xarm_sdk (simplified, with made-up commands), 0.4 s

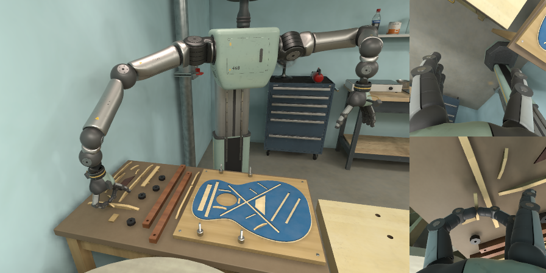R 388 -657 37, -9 7 -99, -76 63 12, 0, tips 0 -11 129, 23 87 141, 0 7 130, -23 89 139. L 370 412 277, -1 1 -100, 0 -100 -1, 126, tips 0 76 145, 23 -74 147, 0 -74 147, -23 -74 147. Base. Camera 1226 -391 670, -90 15 -41, 17 98 -3
right.set_servo_cartesian([388.4, -656.8, 37.5, 173.2, -0.4, -129.6])
right.set_gripper_position(1)
right.move_thumb(0.0, -11.1, 128.9)
right.move_index(23.0, 87.2, 141.1)
right.move_middle(0.0, 6.8, 130.4)
right.move_ring(-23.0, 89.4, 139.2)
left.set_servo_cartesian([370.5, 412.5, 276.6, -179.6, 0.5, 0.0])
left.set_gripper_position(850)
left.move_thumb(0.0, 75.7, 144.9)
left.move_index(23.0, -74.1, 146.5)
left.move_middle(0.0, -74.1, 146.5)
left.move_ring(-23.0, -74.1, 146.5)
base.move(0.0, 0.0, 0.0)

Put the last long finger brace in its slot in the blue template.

right.set_servo_cartesian([389.2, -557.8, 42.9, 172.8, -0.1, -106.9])
right.set_gripper_position(3)
right.move_thumb(0.0, -8.9, 127.3)
right.move_index(23.0, 92.2, 137.2)
right.move_middle(0.0, 2.6, 127.3)
right.move_ring(-23.0, 84.4, 142.2)
left.set_servo_cartesian([370.7, 413.2, 276.2, -179.7, 0.4, 0.0])
base.move(0.1, 0.1, 0.0)
